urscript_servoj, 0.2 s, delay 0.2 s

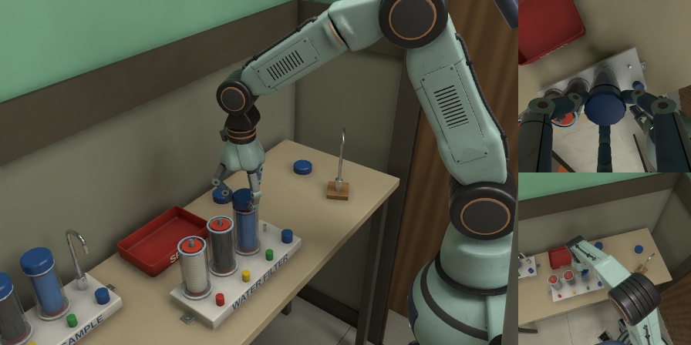R joints 0 12 105 0 54 165, 441 4 996, 0 0 -100, -96 -27 0, 50, tips 0 -32 145, 28 17 146, -29 17 145. Torso joints 243. Base. Camera 125 817 1619, 27 -80 -54, -95 -31 -2
servoj([-0.0079, 0.2138, 1.8255, 0.0012, 0.9428, 2.8711])
rq_move(166)
set_thumb([0.000, -0.032, 0.145])
set_index([0.028, 0.017, 0.146])
set_middle([-0.029, 0.017, 0.145])
set_torso([0.243])
set_base([0.000, 0.000, 0.0000])

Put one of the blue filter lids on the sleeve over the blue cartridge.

servoj([-0.0080, 0.2126, 1.8274, 0.0008, 0.9401, 2.9183])
rq_move(192)
set_thumb([0.000, -0.023, 0.143])
set_index([0.015, 0.009, 0.141])
set_middle([-0.016, 0.009, 0.141])
set_base([0.000, 0.000, -0.0001])
